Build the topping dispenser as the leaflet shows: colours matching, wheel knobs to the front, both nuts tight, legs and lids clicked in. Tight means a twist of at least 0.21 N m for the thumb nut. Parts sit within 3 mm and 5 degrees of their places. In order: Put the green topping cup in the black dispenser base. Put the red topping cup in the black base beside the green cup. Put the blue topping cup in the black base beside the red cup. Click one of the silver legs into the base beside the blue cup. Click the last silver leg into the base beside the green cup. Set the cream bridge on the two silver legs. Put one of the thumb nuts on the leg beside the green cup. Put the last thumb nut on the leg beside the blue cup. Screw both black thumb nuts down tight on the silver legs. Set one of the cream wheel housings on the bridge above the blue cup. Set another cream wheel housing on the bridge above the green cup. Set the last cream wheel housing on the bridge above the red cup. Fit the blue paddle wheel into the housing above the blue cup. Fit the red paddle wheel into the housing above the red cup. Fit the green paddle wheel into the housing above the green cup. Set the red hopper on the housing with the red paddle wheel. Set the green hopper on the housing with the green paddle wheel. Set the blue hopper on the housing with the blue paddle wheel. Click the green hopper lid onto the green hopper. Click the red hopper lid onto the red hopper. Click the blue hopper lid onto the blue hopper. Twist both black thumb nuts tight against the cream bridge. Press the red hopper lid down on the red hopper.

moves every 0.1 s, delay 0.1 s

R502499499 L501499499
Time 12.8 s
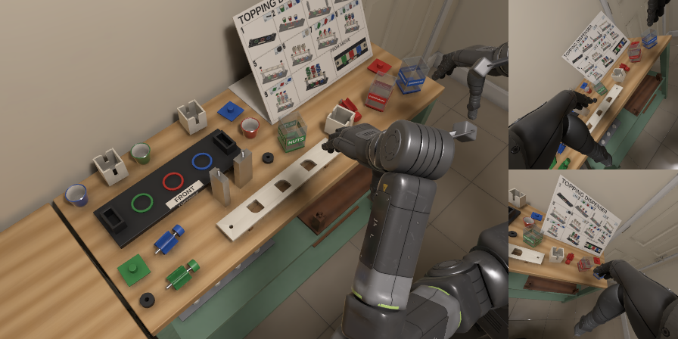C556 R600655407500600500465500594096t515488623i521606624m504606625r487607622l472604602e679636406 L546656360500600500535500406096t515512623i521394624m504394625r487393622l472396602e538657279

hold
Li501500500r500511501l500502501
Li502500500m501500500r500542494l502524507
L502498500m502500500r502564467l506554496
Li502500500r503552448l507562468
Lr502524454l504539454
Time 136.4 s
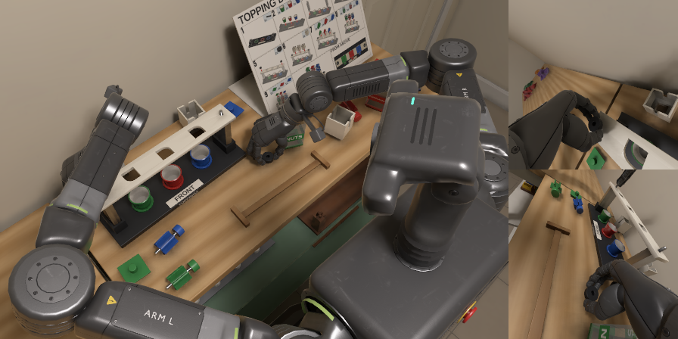C556 R507718412500600500402500478021t515528624i525563626m506565625r490540563l479539557e606661432 L417682366502600496597499522021t515473624i523437625m506436625r490457556l478459551e436628295

R498461500500498500500t503520494i497490497m500490496r500500497l500500498 L500503499500509500500
R495452501500493500500r500500497l500500498 L500500499500515500500
R491446502500486500500l500500498e485480501 L500499500501520500500
R486446504500480500500r500501497l500501498e477480501 L500500500500522500500
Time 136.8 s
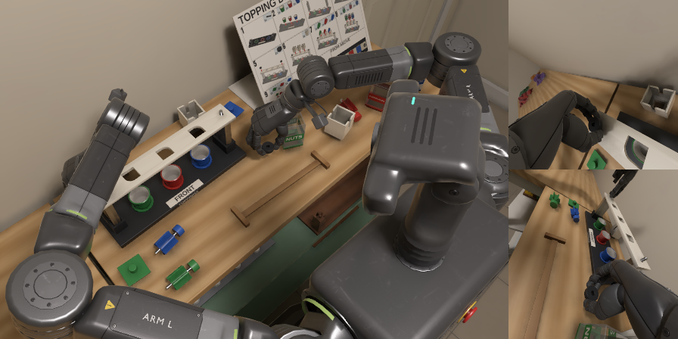C556 R506702413500600500404500473022t515528625i524563626m506565625r490540560l479540554e604654432 L417683366501600495600499510021t515473624i523438625m506437625r490457556l478459551e435629291

R481450506500478500500 L500500500500523500500
R477457507500478500500 L500500500500523500500
R475463507500478500500i498489496r499501499l500501499 L500499500501523500500
R473470507500478500500t502523492i498487495m500489495r499501499 L501499499500522500500t502471490i498514495
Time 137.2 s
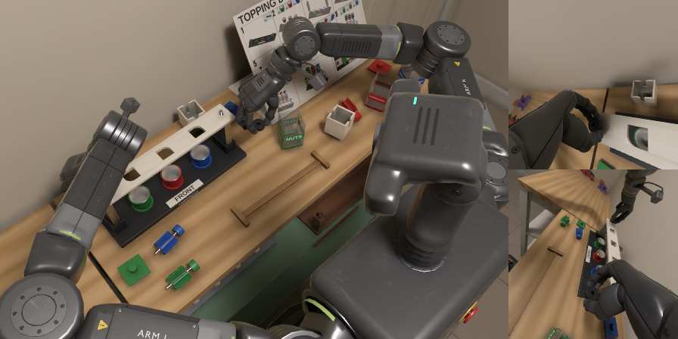C556 R499686415500600500413500450022t515528625i524563626m506565625r491541557l479540552e595650433 L417683366500600495599499484021t515474624i523438625m506437625r490457556l478459551e434630285

R472475508500478500500t502526491i498486495m500487495l500501499 L501499499500523500500e498505479
R472481508500478500500t503529489i497485495m500486494r500501499 L501500499500523500500
R474486509501478500500 L500499499501522500500
R476490508501478500500r500501499e450490482 L500499499500517500500t501485496i499507498m500505498
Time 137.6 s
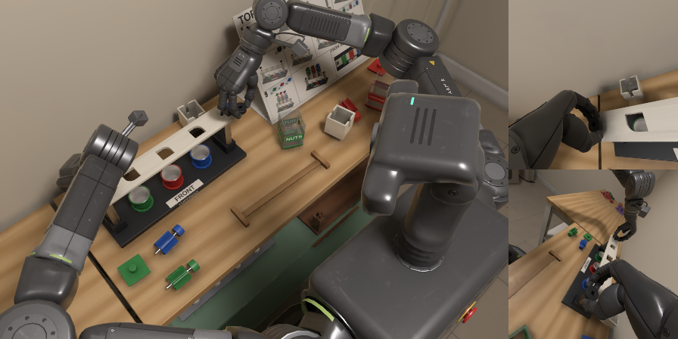C556 R489677418501600499431500427021t515528624i525562625m506565625r490542556l478542551e577647430 L418683366498600496590499456021t515474624i523438625m506437625r490457556l478459551e433632278

R478494507501478500500 L500499499500510500500t501500500i499500500m500501500
R482498506500479500500 Lt500501500i500499500m500499500
R488502504500481500500t503525492i498487496m499488495 Lt499501500i500498500m500498500
R493506503500485500500t502520494i498489496m500490496 Lt499501500i500498500m500497500
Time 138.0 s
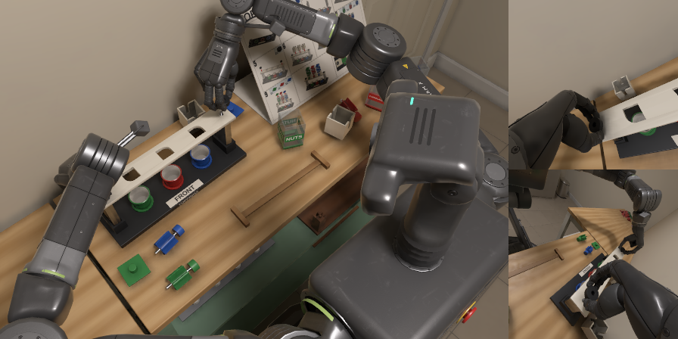C556 R479674421501600499458500409021t515528624i524563626m506565625r490543556l478542551e555644420 L417683366498600496582500442025t516477624i523437625m506437625r490457556l478459551e433634274

R497511501m500490496 L502499500t499501499i500497500m500496500
R500512501 L502499500501500500500t499506499i500491500m500491500r500502504l500500502
R502508501501500500500 L502498500502502499500t499507500i500491500m500492500r500501504l500501503
L501498499502503499500t500504500m500494500r500502507l501502506
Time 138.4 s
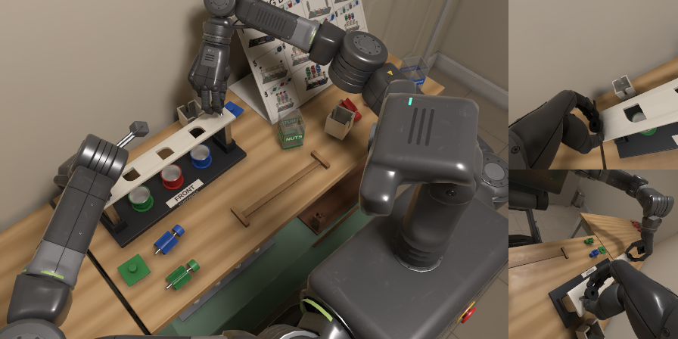C556 R478678421501600500467500406022t515527625i524563625m506565625r490543556l478542551e551646418 L417684366498600497582500442035t515480624i523431625m506430625r490458558l478459552e433634273

L501498498503503499500t500500501l500501504
L501498498502502499500r500500504
Lr500500502l500500502
Lt500499500r500500502
